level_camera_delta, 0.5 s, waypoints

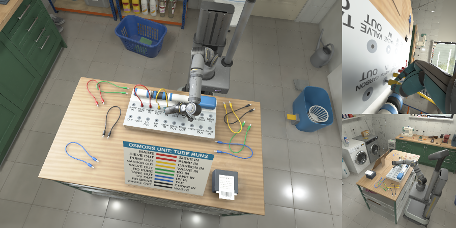R 2 1114 604, -20 72 66, -96 0 -28, 2, tips 13 28 104, 13 48 106, 5 38 53. Base. Camera 1191, 2 89 45, 100 -2 0

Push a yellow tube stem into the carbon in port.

R501504502488500497498t504526488i506472484m500500501
